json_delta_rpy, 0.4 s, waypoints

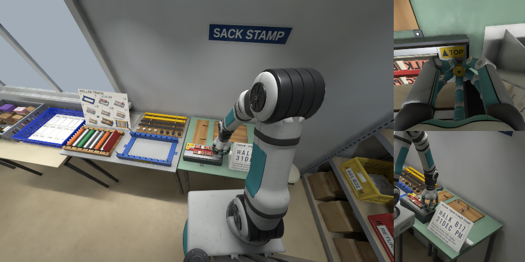R 441 18 96, -1 0 -100, -94 -35 1, 24, tips 0 -21 147, 21 -6 147, 12 15 148, -12 16 148, -19 -6 147. Base. Camera 17 184 851, 62 -2 -78, -3 -100 0

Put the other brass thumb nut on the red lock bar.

{"arm": {"position": {"x": 0.6, "y": 0.1, "z": -1.5}, "rotation": {"roll": 0.1, "pitch": 0.2, "yaw": 44.9}, "grip": 0.22, "thumb": {"thumb_x": 0.0, "thumb_y": -5.4, "thumb_z": 0.0}, "index": {"index_x": 3.9, "index_y": -2.2, "index_z": -0.1}, "middle": {"middle_x": 3.8, "middle_y": 5.3, "middle_z": -1.2}, "ring": {"ring_x": -3.1, "ring_y": 5.8, "ring_z": -0.8}, "little": {"little_x": -5.3, "little_y": -2.1, "little_z": 0.0}}, "base": {"forward": -0.1, "left": 0.0, "turn_left": 0.0}}
